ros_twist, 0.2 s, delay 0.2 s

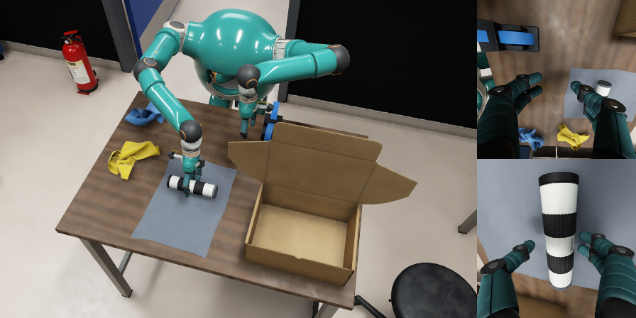R 659 11 40, 24 -1 -97, -97 -1 -24, 68, tips 0 -43 146, 12 42 147, -12 42 146. L 476 167 185, -1 1 -100, 100 0 -1, 44, tips 0 31 145, 12 -30 147, -12 -30 147. Base. Camera 1332 349 1184, -58 -14 -80, -25 97 1

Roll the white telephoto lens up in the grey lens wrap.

right_twist: {linear: {x: -0.031, y: -0.003, z: 0.093}, angular: {x: -0.01, y: 0.05, z: 0.00}}
right_gripper: {position: 0.067}
right_thumb: {thumb_x: 0.000, thumb_y: 0.006, thumb_z: 0.000}
right_index: {index_x: 0.000, index_y: -0.007, index_z: 0.000}
right_middle: {middle_x: 0.000, middle_y: -0.006, middle_z: 0.000}
left_twist: {linear: {x: 0.045, y: -0.037, z: -0.074}, angular: {x: 0.00, y: 0.00, z: 0.00}}
left_gripper: {position: 0.044}
left_thumb: {thumb_x: 0.000, thumb_y: 0.000, thumb_z: 0.000}
left_index: {index_x: 0.000, index_y: 0.000, index_z: 0.000}
left_middle: {middle_x: 0.000, middle_y: 0.000, middle_z: 0.000}
cmd_vel: {linear: {x: 0.000, y: 0.000}, angular: {z: 0.00}}
